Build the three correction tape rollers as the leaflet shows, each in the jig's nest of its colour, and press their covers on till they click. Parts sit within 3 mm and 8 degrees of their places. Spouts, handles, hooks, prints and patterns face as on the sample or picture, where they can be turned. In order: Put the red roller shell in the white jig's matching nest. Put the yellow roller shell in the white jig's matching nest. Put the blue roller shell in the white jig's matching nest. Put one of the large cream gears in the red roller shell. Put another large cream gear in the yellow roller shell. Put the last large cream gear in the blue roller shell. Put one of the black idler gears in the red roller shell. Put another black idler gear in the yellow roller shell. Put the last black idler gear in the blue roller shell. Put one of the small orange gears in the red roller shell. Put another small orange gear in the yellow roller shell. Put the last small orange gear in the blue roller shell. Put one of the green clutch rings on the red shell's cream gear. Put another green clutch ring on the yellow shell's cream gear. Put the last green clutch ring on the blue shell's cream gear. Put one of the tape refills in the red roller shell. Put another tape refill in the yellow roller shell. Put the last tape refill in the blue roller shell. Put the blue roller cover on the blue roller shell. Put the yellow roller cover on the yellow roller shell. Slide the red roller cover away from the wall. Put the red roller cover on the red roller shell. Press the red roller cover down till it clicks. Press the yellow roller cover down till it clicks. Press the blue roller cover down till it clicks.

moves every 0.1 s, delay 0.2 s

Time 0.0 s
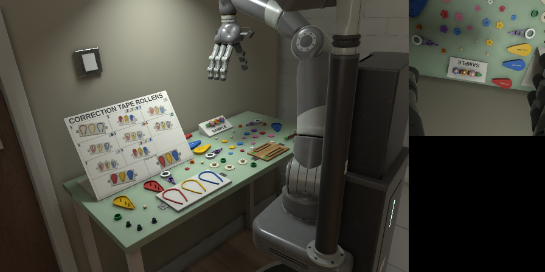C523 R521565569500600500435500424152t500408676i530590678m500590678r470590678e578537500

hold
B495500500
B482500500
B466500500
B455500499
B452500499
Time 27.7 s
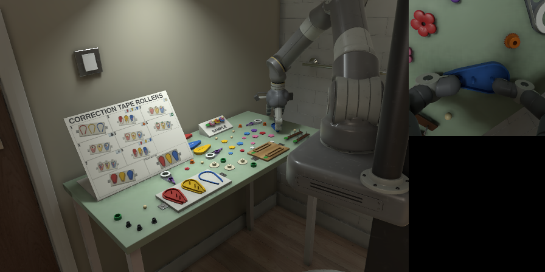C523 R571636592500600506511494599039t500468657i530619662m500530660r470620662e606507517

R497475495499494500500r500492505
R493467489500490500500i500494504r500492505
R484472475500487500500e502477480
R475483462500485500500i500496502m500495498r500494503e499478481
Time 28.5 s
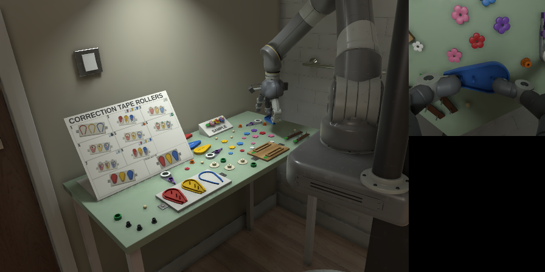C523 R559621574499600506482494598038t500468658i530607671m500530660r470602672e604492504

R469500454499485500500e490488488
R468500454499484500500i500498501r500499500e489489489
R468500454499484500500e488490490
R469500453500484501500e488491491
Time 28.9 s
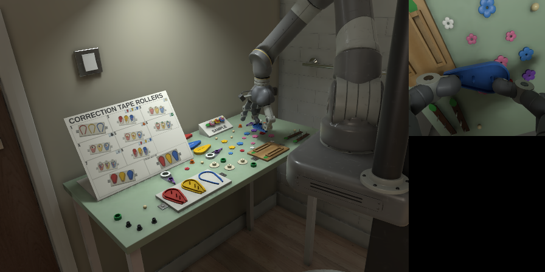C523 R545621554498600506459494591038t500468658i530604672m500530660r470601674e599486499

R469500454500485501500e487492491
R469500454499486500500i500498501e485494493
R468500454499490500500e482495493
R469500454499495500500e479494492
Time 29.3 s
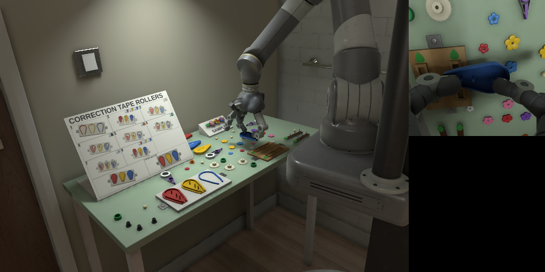C523 R531622534496600505439494579038t500468658i530602673m500530660r470600674e593482495

R469500454e477495491
R469500454e476496492
R469500454e475497492
R469500455e474498492
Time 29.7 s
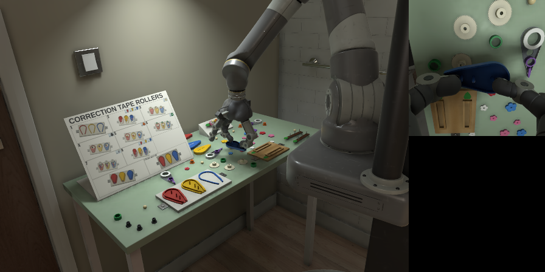C523 R516622514497600504433494574038t500468658i530600674m500530660r470600674e582480491

R469500454e473500493
R470502456e473502495
R476509464e473506500
R483516475e475509504
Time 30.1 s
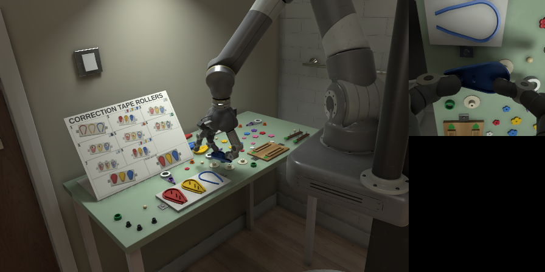C523 R504622496497600505434494575038t500468658i530600674m500530660r470600674e573479488

R491518488e481509506
R497515495e487508506
R499508499
hold
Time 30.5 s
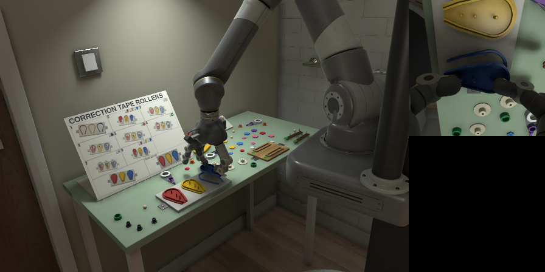C523 R496628484497600504434495575038t500468658i530600674m500530660r470600674e560483490

hold
hold
hold
R501503500499498501500
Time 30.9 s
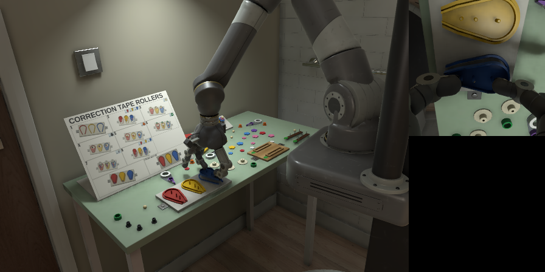C523 R496630484496600504434495575038t500468658i530600674m500530660r470600674e560484490

R501505500498496502500
R501506500
R500506499
R500505499
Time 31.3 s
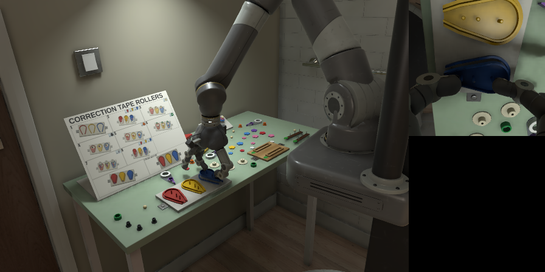C523 R496631484494600502431495572038t500468658i530600674m500530660r470600674e561485492

hold
R500501500
hold
hold
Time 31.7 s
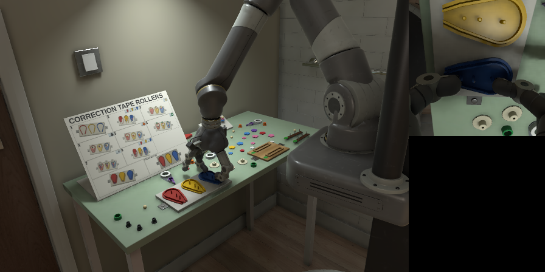C523 R496633484494600502431495572038t500468658i530600674m500530660r470600674e559485492

hold
R500499500t500501499m500497499
Rt500500499m500499500
R501499500t500498500m500502500
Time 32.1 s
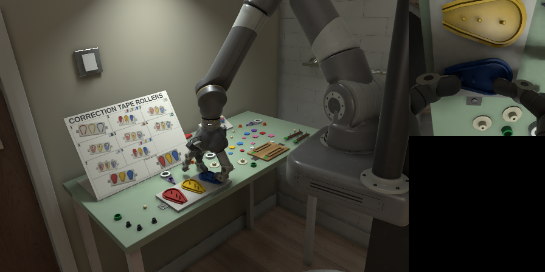C523 R496633484494600502431495572038t500468658i530600674m500530660r470600674e559485492

R501498501t500497500m500503500
R501493501t500495500i500502499m500505500r500502499
R502488503t500496500i500513492r500513493
R508486511501504500500i500516490m500502500r500516490
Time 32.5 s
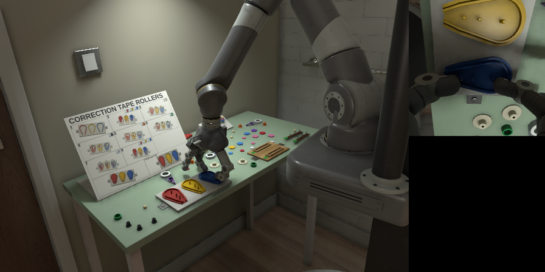C523 R496631484494600502431495572043t500466658i530600674m500532660r470600674e561484491

R514486521502508500500i500516489r500516489
R521492530502511500500i500513490r500513490e521491494
R526498536503511500500i500509493r500510492e519495498
R526504536502507500500i500506495
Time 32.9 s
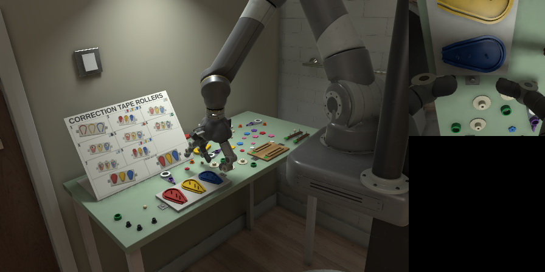C523 R502626493494600505439493579047t500463657i530618662m500534660r470618662e568480488

R522508531
R514513520r500502499
R506516509i500503497
R502511502
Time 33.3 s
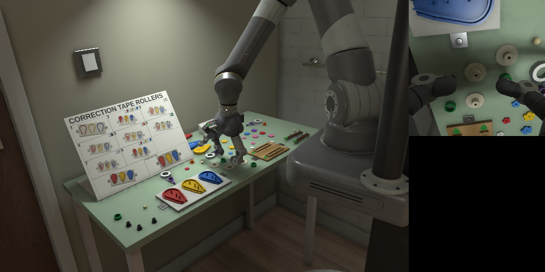C523 R512629506495600507444491582048t500463657i530622660m500534660r470624657e574481491

hold
hold
hold
R499502499t500504501i500503497m500496500
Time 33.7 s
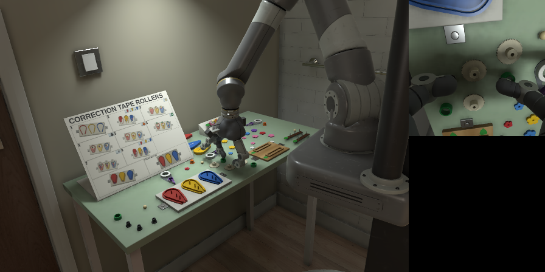C523 R512632506495600507444491582048t500463657i530622659m500534660r470625657e572482493

R499504499t500511501m500488500
R499504499t500511500m500488500
R500503500t500512500i500503497m500488500
R501503500t500501499i500503497m500499499r500499501
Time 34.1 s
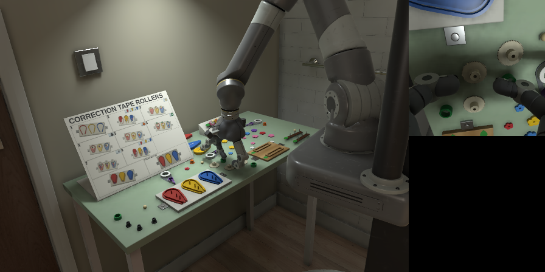C523 R512633506495600507444491582032t500471658i530622660m500526660r470625657e571483493

Rt500502499i500499500m500497498r500495504
R500504499t500501500i500504497m500497500r500500499
R499506499t500503500r500501499
R499505500t500504500m500498501
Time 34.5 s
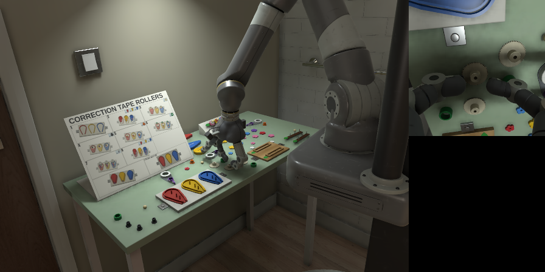C523 R512635506495600507444491582023t500475658i530618662m500521659r470621660e570484494

R500503501t500501499i500504497m500498499
Rt500503499i500499501m500495498r500494505
Rt500500499i500501498m500499500r500499500
Rt500502499i500499501m500497499r500497502
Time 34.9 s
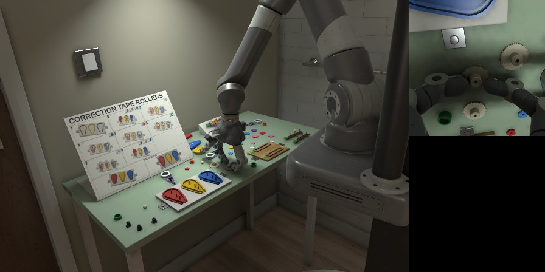C523 R512636506495600507444491582017t500477658i530623658m500517659r470624658e569484495

Rt500501500i500502498m500503501r500504497
Rt500503501m500497501r500503498
Rt500505501m500496501
hold
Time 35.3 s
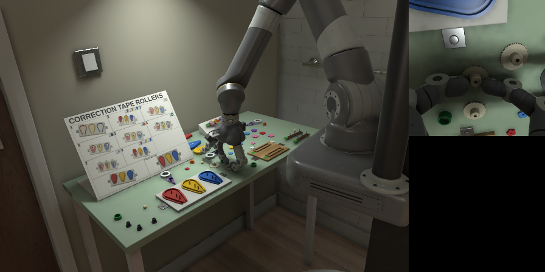C523 R512636506495600507444491582014t500479657i530622659m500517660r470625657e569484495

Rt500505500m500495500
Rt500501500m500498500
Rt500501499i500501499m500497498r500498501
Rt500502498i500498502m500495497r500493506
Ri500495504r500493506
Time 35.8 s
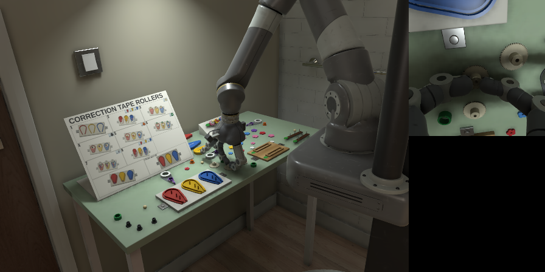C523 R512636506495600507444491582007t500482658i530622659m500513661r470624657e569484494

Rt500503498i500494505m500494497r500492506
R500494499i500495504r500492506
R499487498500499500500i500497502r500492506
R493478494500493500500r500492505
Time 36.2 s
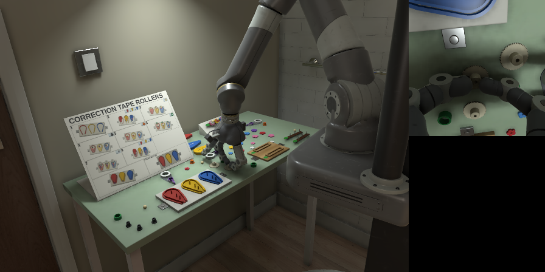C523 R512635506495600507444491582007t500482658i530615665m500513660r470615665e569484494

R485473487500487500500r500493505e512491491
R474479476500484500500i500497502r500495503e500497495
R464491467500482500500i500495503r500495503e484505501
R458499463500480500500r500498501
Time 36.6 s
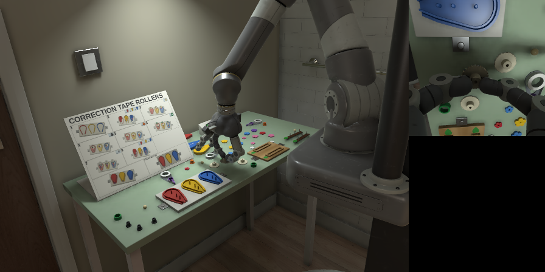C523 R506626500494600507431491572007t500482658i530613667m500513660r470607671e572481490

R459500462500480500500i500496502r500498501
R460500462500480500500i500496502r500498501
R459500462499480500500i500496502e469515506
R459500462499481500500e469517506
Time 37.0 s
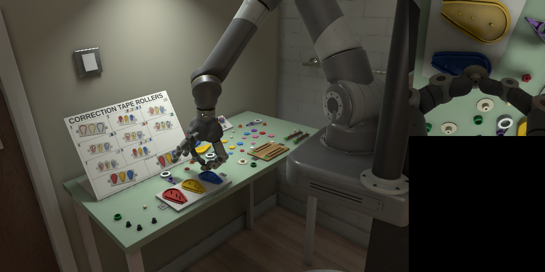C523 R487625484492600505413491548007t500482658i530606670m500513660r470604672e560485491

R460500464500481500500e469517502
R466501469500484501500
R473503475500487501500
R483506485500492501500
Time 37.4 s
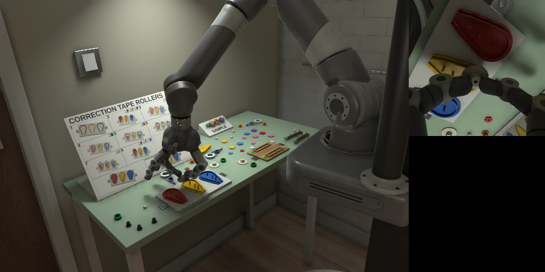C523 R470626468492600502403492522007t500482658i530604672m500513660r470603673e546492493

R490508491500496501500
R496506496
hold
hold
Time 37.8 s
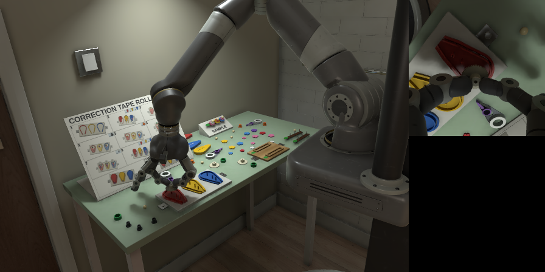C523 R464628463492600502401491514007t500482658i530604672m500513660r470603673e540496492

hold
R500501501
R500502501
R500503501
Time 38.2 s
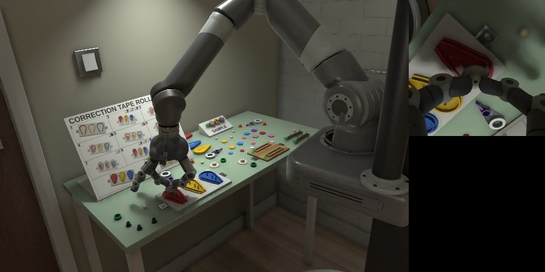C523 R464629464491600502401491514007t500482658i530604672m500513660r470603673e540496492

R500504500
R500506500
R500508500
R500507500
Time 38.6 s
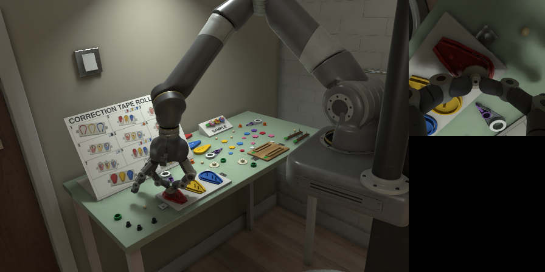C523 R464630464491600502401491514007t500482658i530604672m500513660r470603673e539497492

R500506500
hold
hold
hold
